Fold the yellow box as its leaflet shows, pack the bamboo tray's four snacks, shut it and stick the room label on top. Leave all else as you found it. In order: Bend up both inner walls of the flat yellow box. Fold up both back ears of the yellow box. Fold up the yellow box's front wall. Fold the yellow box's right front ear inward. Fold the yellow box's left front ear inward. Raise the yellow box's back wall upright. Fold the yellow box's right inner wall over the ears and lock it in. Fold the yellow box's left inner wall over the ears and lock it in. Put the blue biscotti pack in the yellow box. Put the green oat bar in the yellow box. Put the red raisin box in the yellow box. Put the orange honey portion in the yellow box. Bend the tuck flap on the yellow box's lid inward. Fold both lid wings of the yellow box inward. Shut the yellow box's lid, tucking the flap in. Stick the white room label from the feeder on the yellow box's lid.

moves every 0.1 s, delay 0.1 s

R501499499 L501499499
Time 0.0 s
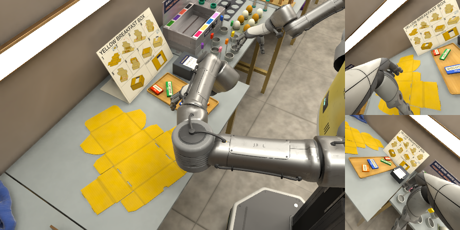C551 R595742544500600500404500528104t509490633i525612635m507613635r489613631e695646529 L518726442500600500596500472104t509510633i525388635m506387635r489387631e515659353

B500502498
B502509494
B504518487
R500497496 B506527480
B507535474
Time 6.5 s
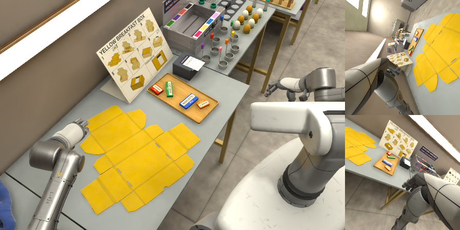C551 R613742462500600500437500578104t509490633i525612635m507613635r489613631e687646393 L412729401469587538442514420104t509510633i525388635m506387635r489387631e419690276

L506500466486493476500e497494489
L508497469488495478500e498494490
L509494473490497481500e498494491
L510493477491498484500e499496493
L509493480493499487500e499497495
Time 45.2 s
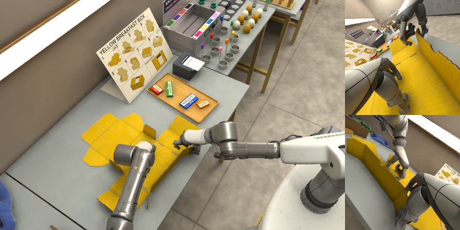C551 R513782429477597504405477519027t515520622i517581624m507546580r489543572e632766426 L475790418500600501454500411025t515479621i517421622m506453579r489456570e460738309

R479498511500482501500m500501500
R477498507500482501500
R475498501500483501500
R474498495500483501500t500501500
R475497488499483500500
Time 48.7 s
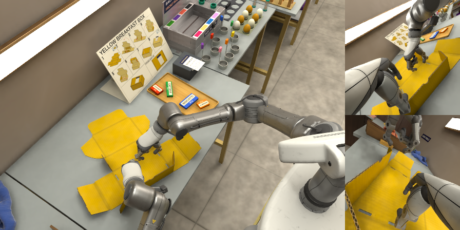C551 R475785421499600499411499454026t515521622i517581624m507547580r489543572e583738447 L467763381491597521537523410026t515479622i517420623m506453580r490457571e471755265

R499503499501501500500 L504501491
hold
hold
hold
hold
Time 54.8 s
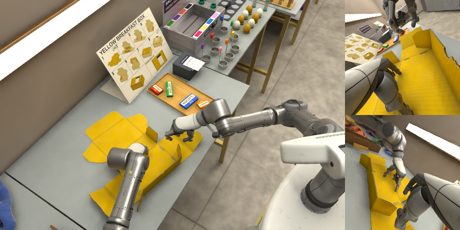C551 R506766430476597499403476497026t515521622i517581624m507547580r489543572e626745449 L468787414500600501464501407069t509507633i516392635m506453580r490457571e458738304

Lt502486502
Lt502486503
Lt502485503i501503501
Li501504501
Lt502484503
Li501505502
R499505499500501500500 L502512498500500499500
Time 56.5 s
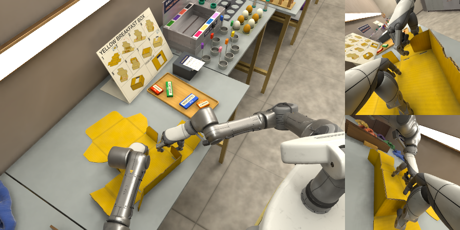C551 R495780424477597495405476479027t515520622i517581624m507547580r489543572e615746449 L468787415500600500464500407067t509506634i516392635m506453574r490457566e459738305

R489500479500487500500 Lt500484502m501500497r500499497
R493500480499488500500t500501500 Lt500484502m500500497r500499497
R496500480499489500500 Lt500484502m500499497
R499500482500490500500t500502500 Lt500485502r500499498
R500500483500491500500 Lt500485502m500499498
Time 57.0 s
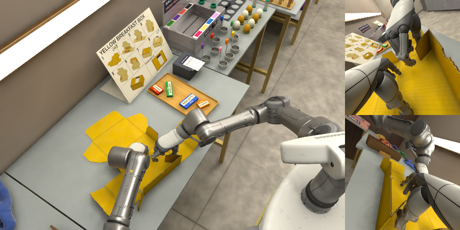C551 R491780413478597490412476459028t515520623i517581624m507547580r489543572e608741452 L468787415500600500463500407067t509505634i516392635m507452569r490456562e458738305

R502501486500492500500 Lt500485502i501517503r499498499
R502501490499494500500t500502499 Lt500486502
R502497497499496500500 Lt500486502
R500489506 Lt500486502
R500476513 Lt500486502
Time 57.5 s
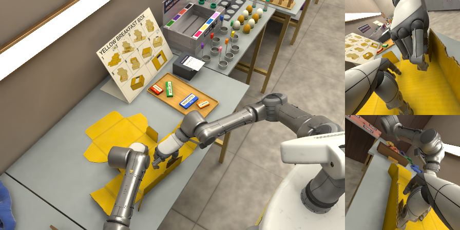C551 R492779409479597487417475449026t515521622i517581624m507547580r489543572e606737454 L468787415500600500463500407067t509505634i516392635m507452568r489454561e458738305

R501463515t500501500 Lt500486502
R502465511 Lt500486502
R501480505500500499500 Lt500486502
Rt500499500 Lt500486502
Lt500486502
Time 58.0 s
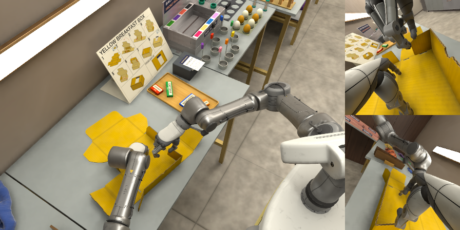C551 R493766414479597487417476449025t515522622i517581624m507547580r489543572e606729458 L468787415500600500463500407067t509505634i516392635m507452568r489454561e458738305

Lt500486502
Lt500486502
Lt500486502
R500501500 Lt500486502
Lt500486502
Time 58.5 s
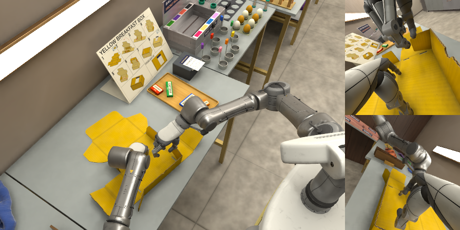C551 R493766414480597487417476449026t515521622i517581624m507547580r489543572e606729458 L468787415500600500463500407067t509505634i516392635m507452568r489454561e458738305

Lt500486502
R499500500 Lt500486502
Lt500486502
Rt500498500i500502500 Lt500482502i501520503m500500501
R499499500t499495503i500505503 L500508497t501471501i502531502
R498497499t498492506i500507506 L501502497t501466501i502536502
R497496499t497488509i499510509 L500494497t500469500i502535501
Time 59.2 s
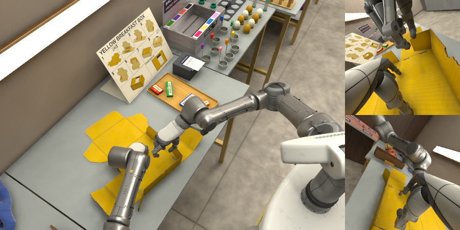C551 R492766414480597487417476449031t514518624i517584625m507547580r489543572e606729458 L468786415500600500463500407054t511495636i515399637m507452568r489454561e458737305

R495496500t498490509i500507508 L499486495498499501500t499480497i502527497m500500499
R490496504502501498500t497488505i500508505 L496470492501493501500t499487495i502517494
R486497508502503496500t498491502i500511502 L495458488504487501500t499487494i502512493
R489498505t498490501i500513501 L496470490504489500500t496523498i498475499m500501513r501503511
R496499501501501499500 Lt497523497i498474498m500501513
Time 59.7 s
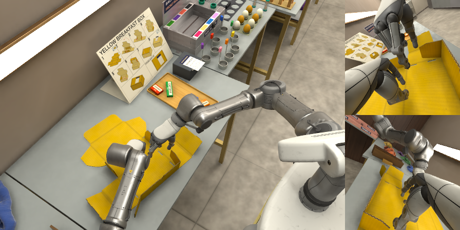C551 R487765416483598489415480451059t510500634i516603635m507547580r489543572e600727459 L466773411499600503476502403007t516466631i518433632m507452570r489455562e455735299

Lt498518494i498481495
L501500500t501500490i500501490
Lt501493496i500503500
R501499499 Lt500488498i501513498m500500497r500500497
L501499499t500502501i500501498m499500500r499500500
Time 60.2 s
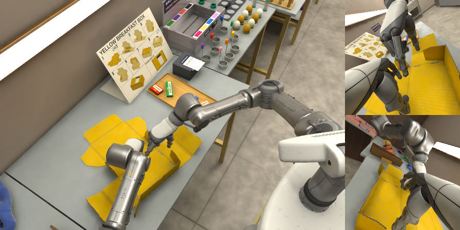C551 R487765417483598490415480451065t510496634i516607635m507547580r489543572e600727459 L466773411499600502476502403029t515480624i517416627m507453580r490457571e455735299

Lt500503498
Lt499504498i499496498m500500502r500500502
R496499501501501499500 L499491494502496500500t500499498
R489498505502502497500 L495477485504489500500
R485499507503503496500 L493473473505484500500
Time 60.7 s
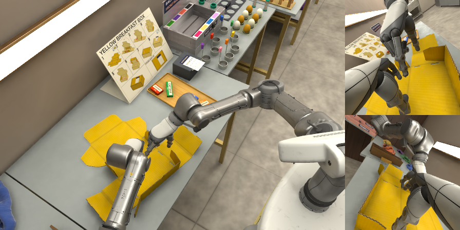C551 R485765418485598491414482452065t510496634i516607635m507547580r489543572e598726459 L465769409499600505483505402027t515480622i517419624m507453581r489457572e455735296

R484502508503504495500 L493480463506483500500
R486508507503504495500 L494489456506483500500
R486514505503504495500 L495493454506482500500
R488521503503504495500 L499497455506482500500
R491527500503503495500 L503502458506482500500
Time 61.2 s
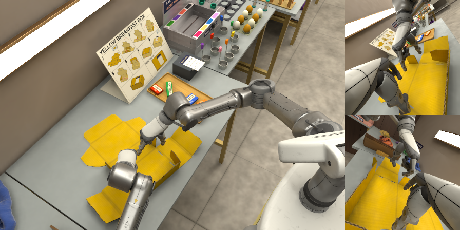C551 R478769421493600496410491457065t510496634i516607635m507547580r489543572e588726456 L462762391496599515511515402027t515479622i517419624m507453581r489457572e459742272

R493530498503503496500 L508508461506482500500
R493532497503504496500 L512512463506483500500
R495524497502503497500 L511510472504487501500
L506505486
L503502497500498500500
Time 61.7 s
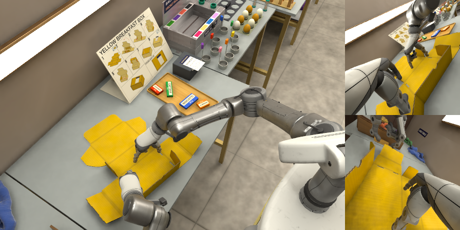C551 R475783421500600500408500461065t510496634i516607635m507547580r489543572e583731451 L466766373491597523537525410027t515479622i517419624m507453581r489457572e473753257

R501499501 L501501501
hold
L501499500
hold
R502498499 L502499500
R502498499
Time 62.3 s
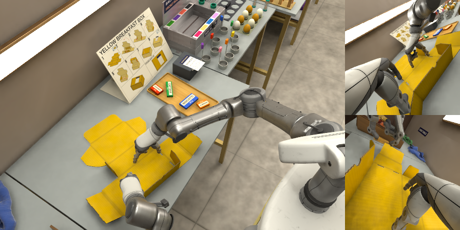C551 R475783421500600500408500461065t510496634i516607635m507547580r489543572e583731451 L466766373491597522538524411027t515479622i517419624m507453581r489457572e473754257

hold
hold
R498504490501501499500 L505500499
R495509482501502499500 L509500498
R496511485 L511500498
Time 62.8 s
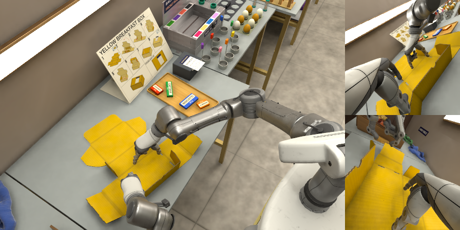C551 R474785417501600501407501462065t510496634i516607635m507547580r489543572e581733450 L468766373491597522538524411027t515479622i517419624m507453581r489457572e474754257

R499511494 L511499498
R501510499500500500500 L512499498
R502510501 L512499498
R505511506500499499500 L511500498
R507511511t500500499i501499500 L509501498500501500500
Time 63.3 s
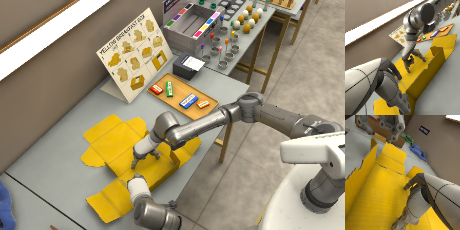C551 R473787416500600501407501462065t510496634i516608635m507547580r489543572e580734448 L473766372491597523538524411027t515479622i517419624m507453581r489457572e476757257

R509511515500498499500 L506504500
R509510515i500497501 L503507501
R507510511t500499500i500495502 L501514501
Ri500494502 L501521500
R504510502500499499500i500493501 L501529499500501500500
